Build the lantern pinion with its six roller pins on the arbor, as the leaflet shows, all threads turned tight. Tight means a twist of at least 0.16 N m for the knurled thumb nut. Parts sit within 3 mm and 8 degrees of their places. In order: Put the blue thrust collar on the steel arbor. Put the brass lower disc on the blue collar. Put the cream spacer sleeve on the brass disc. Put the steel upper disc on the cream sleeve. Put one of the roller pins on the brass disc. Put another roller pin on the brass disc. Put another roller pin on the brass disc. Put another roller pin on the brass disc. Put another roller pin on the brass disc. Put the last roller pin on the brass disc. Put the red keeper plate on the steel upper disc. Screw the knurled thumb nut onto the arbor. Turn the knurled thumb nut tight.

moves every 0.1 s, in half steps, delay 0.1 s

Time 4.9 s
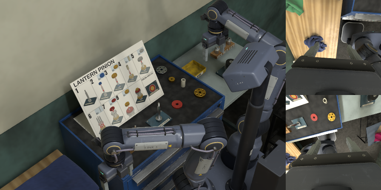C547 R568809600502600497585500553079e627769553 L470815444500600500575500566086e546765454

R457524529493540497469 L506542590500510500460
R457524529493540497500 L506542590503510501460e504500499
R457524529493540500500 L507544592503512501466e497500499
R458524531493538500500e455508531 L508544589500512500500e488498496
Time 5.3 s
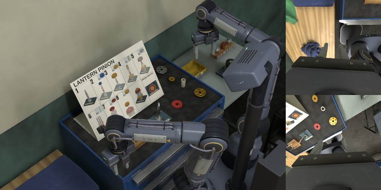C547 R559814606503600491596499528070e618770562 L471824463500600500580500561028e548765453

R458524531493540500500 L507544592500512500500
R457524529494538499500 L506544590503510501500
R458526531494540499500 L507544592503510501500
R459524528493538500500 L506542590502510499500
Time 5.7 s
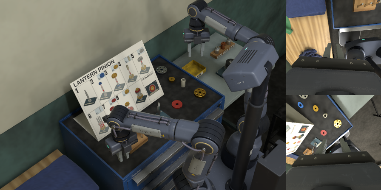C547 R550820613501599486600499500041e609772569 L472833482500600499584500554016e544765451

R458524531492540503500 L506544590502512499500
R458524531492540503500 L505544589500512500500
R460524530494540502500 L506544590500510500500
R462522526495536503500 L504538584503510501500
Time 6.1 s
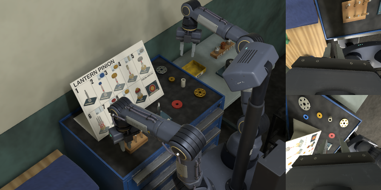C547 R541825620495598480596499471041e600776575 L473843502500600498588500547016e527766446

R463520523495532503500 L504536577503510501500e334562478
R460526527495534503500 L507540578503510501500e355564515
R454534532493538505500 L507546578501510502500e381558543
R446546535492538506500 L506548562501508502500
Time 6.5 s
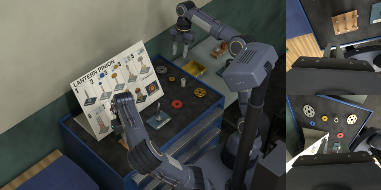C547 R533830625488597479586500449041e594780580 L474851518501600499591500541016e494777442

R439556535491534508500 L505544535500506500500
R435568530491528511500 L503530512502504499500
R433574526491522511500 L501512502
R435580522491512511500
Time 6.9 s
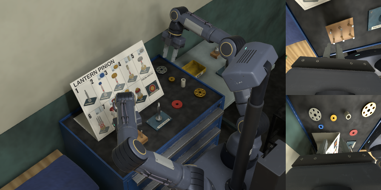C547 R520843632477594476572500430041e586788587 L474859525501600500593500537016e481784449

R440582519491506511500
R445586516492502510500
R453586513492500510500
R468574507494500509500
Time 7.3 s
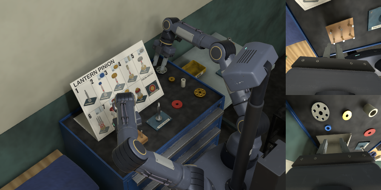C547 R507860637470591471569499428041e578799595 L474859525501600500593500537016e481784449

R485562503494500509500
R496536501
hold
hold
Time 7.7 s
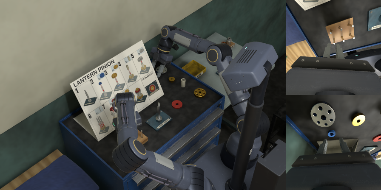C547 R504871638466588468569500428041e576807599 L474859525501600500593499537016e482784449

R503498498
hold
hold
L503498498
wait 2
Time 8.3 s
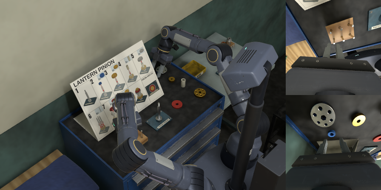C547 R504871638466588468569500428041e576807599 L474859525501600500593499537016e482784449

hold
R501512504
R501528509
R504538509
R503532505
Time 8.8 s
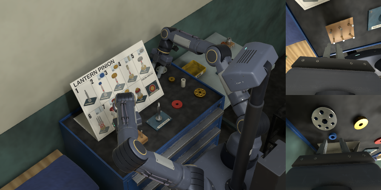C547 R504875639466588468569500428041e575809599 L474859525501600500593499537016e482784448

R503518501
hold
hold
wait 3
R502498496
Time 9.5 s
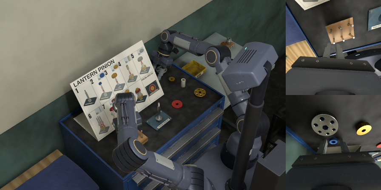C547 R504878639466588468569500428041e575810600 L474859525501600500593499537016e482784448

hold
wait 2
R502498499500500500460
hold
hold
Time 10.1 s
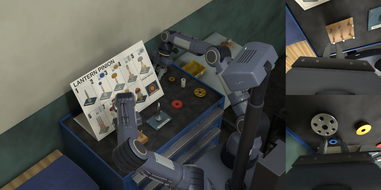C547 R504878639466588468569500428041e575810600 L474859525501600500593499537016e482784448

hold
hold
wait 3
R501478497500494500500
R504458495500486500500
